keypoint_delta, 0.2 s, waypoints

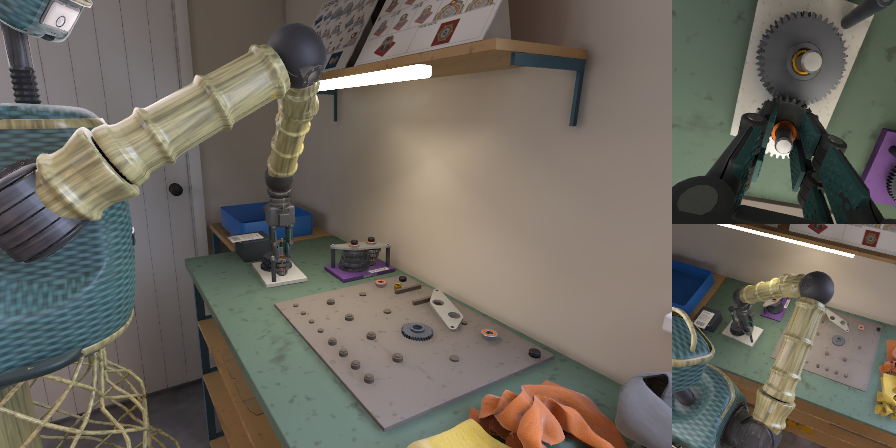R -171 406 1204, -1 100 1, 92 0 40, 25. Base. Camera 499, 0 26 97, 100 0 0

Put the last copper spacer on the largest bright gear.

R500500500493500497507500503
